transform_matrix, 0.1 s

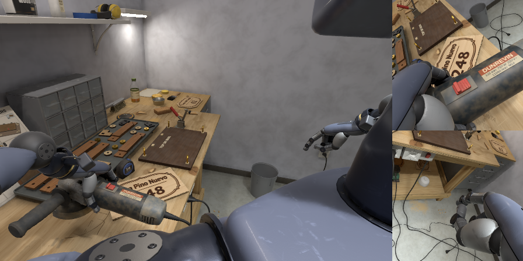R 401 -357 224, 1 1 -100, 95 31 1, 0, tips 33 78 94, 29 109 122, 5 40 64, -10 38 59, -22 37 54. L 435 306 164, -11 -11 -99, -82 58 3, 47, tips 18 -14 124, 19 -78 125, 3 -74 125, -13 -72 122, -28 -90 109. Base. Camera -39 209 586, 86 -26 -45, -27 -96 4
right matrix: -0.310 0.951 0.005 0.401 0.951 0.310 0.006 -0.357 0.004 0.007 -1.000 0.224; gripper: 0.000; thumb: 0.033 0.078 0.094; index: 0.029 0.109 0.122; middle: 0.005 0.040 0.064; ring: -0.010 0.038 0.059; little: -0.022 0.037 0.054
left matrix: -0.566 -0.816 -0.114 0.435 -0.809 0.577 -0.112 0.306 0.157 0.029 -0.987 0.164; gripper: 0.047; thumb: 0.018 -0.014 0.124; index: 0.019 -0.078 0.125; middle: 0.003 -0.074 0.125; ring: -0.013 -0.072 0.122; little: -0.028 -0.090 0.109
base: 0.000 0.000 0.000

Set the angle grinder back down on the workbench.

right matrix: -0.310 0.951 0.007 0.400 0.951 0.310 0.007 -0.359 0.005 0.009 -1.000 0.224; thumb: 0.033 0.078 0.095; little: -0.022 0.038 0.055
left matrix: -0.559 -0.821 -0.118 0.429 -0.815 0.570 -0.104 0.314 0.152 0.038 -0.988 0.144; gripper: 0.032; thumb: 0.017 -0.047 0.116; index: 0.020 -0.059 0.121; middle: 0.004 -0.067 0.123; ring: -0.012 -0.067 0.121; little: -0.028 -0.089 0.109
